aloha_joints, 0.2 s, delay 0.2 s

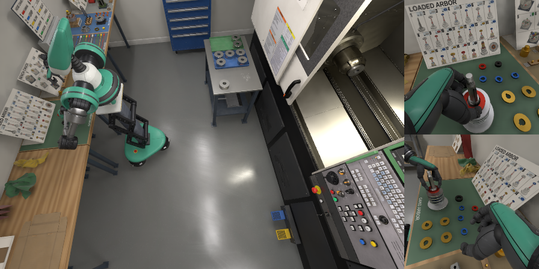R joints 54 49 -51 57 112 -85 -48, 486 -301 196, -41 29 -86, 58 81 0, 28, tips 15 17 124, 15 77 125, 6 44 74, -10 40 66, -21 39 59. L joints 43 42 -80 118 11 -58 102, 396 -13 129, 4 -49 -87, -100 -9 1, 23, tips 15 -21 124, 15 -72 125, 6 -45 62, -10 -43 56, -22 -41 51. Torso joints 429. Base. Camera -684 943 1361, -4 -43 -90, -99 13 -2
[0.743, 0.729, -1.395, 2.064, 0.188, -1.008, 1.786, 0.24, 0.015, -0.021, 0.124, 0.015, -0.072, 0.125, 0.006, -0.045, 0.062, -0.010, -0.043, 0.056, -0.022, -0.041, 0.051, 0.941, 0.858, -0.894, 0.991, 1.958, -1.485, -0.829, 0.30, 0.015, 0.017, 0.124, 0.015, 0.077, 0.125, 0.006, 0.044, 0.074, -0.010, 0.040, 0.066, -0.021, 0.039, 0.059, 0.429, 0.000, 0.000, 0.000]

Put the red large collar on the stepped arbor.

[0.736, 0.721, -1.397, 2.052, 0.177, -1.001, 1.789, 0.07, 0.015, -0.027, 0.123, 0.016, -0.066, 0.124, 0.006, -0.045, 0.062, -0.010, -0.043, 0.056, -0.022, -0.041, 0.052, 0.941, 0.858, -0.894, 0.991, 1.958, -1.485, -0.830, 0.29, 0.015, 0.017, 0.124, 0.015, 0.077, 0.125, 0.006, 0.044, 0.074, -0.010, 0.040, 0.066, -0.021, 0.039, 0.059, 0.429, 0.000, 0.000, 0.000]
